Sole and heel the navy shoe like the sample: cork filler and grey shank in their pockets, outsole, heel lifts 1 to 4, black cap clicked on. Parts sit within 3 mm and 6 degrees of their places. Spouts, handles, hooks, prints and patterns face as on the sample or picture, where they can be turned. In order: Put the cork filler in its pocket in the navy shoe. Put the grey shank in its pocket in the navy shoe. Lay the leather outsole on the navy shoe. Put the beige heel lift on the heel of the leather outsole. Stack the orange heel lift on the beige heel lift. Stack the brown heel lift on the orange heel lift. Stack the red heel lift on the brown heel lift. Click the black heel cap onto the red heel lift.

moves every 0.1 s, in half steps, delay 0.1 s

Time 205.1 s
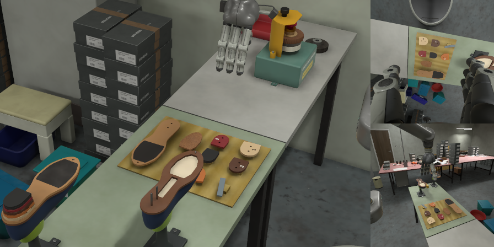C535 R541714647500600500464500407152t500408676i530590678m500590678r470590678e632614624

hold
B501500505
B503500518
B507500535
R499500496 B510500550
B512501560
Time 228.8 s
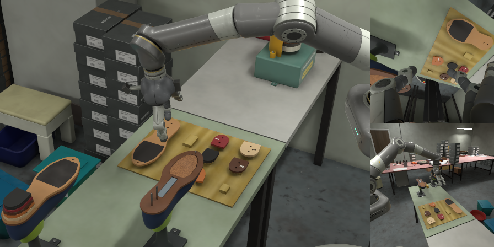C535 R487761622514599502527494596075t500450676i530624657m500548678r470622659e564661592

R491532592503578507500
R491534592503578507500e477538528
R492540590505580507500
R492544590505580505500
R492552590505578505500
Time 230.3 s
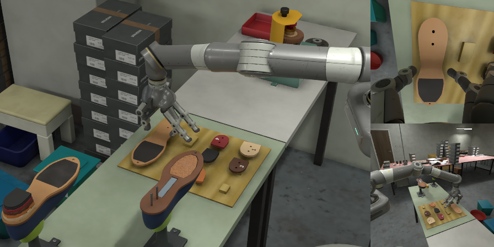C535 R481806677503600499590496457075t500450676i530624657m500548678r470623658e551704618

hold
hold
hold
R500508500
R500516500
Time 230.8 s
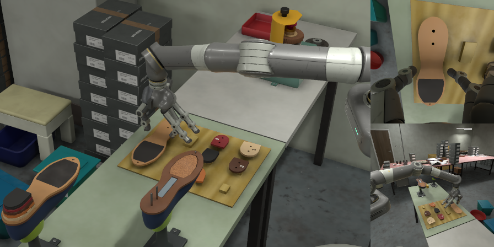C535 R481807677503600498590497456075t500450676i530624657m500548678r470623658e550704618

R500524500
R500528500
R500522500
R500512500
hold
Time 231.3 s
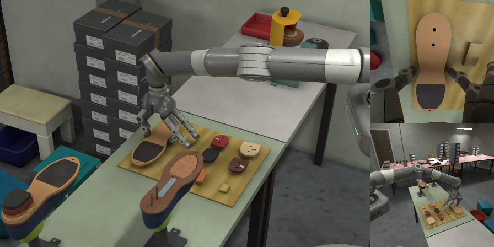C535 R481812676503600498590497457075t500450676i530624657m500548678r470623658e551708619

hold
hold
Rt500504500m500496500r500502498
Rt500505500m500495500
Rt500505500m500495500
Rt500505500m500495500r500502498
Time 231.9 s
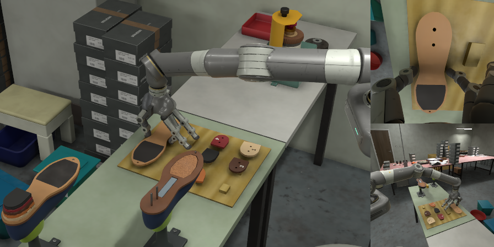C535 R481813676503600498590497456066t500454676i530624657m500543678r470622659e550708619

Rt500505500m500495500
Rt500505500m500495500
Rt500501500m500499500
Rt500507499i500497503m500488498r500501499
Rt500514497i500493506m500476494r500497502
Rt500520496i500493506m500470492r500494505
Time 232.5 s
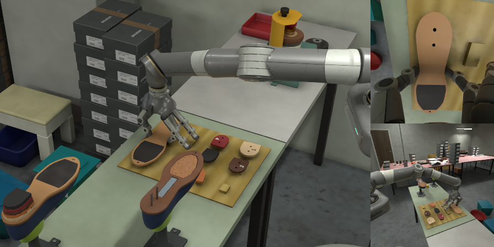C535 R481813676503600498590497456059t500457676i530622660m500539678r470619662e550708619

R500498500i500492506r500493506
R500486500t500522495i500492506m500470492r500495504
R500470500500498500500t500521495i500492506r500495503
R501444496500492500500i500492505r500496503
R501420492500484500500i500492505
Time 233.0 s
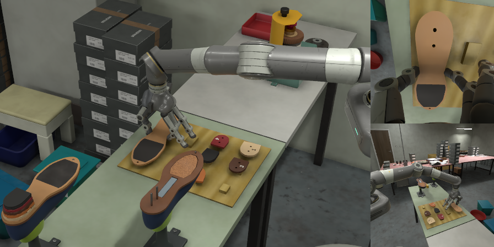C535 R481804676503600499592497460057t500458676i530608670m500539678r470607671e550703618

R500400476500466500500i500493504r500501499
R503392460498450500500i500493504e510422459
R505394442498438500500
R507404428498430498500i500495502
R507416416498424498500
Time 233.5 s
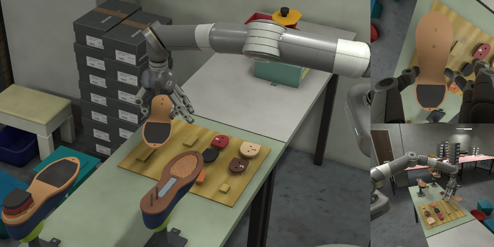C535 R482778664502600499600498507057t500458676i530600674m500539678r470603673e554680605

R506426410496422497500i500496501
R507436408496422497500i500496502
R507446408499420496500
R507454406499420496500
R507460406498422498500
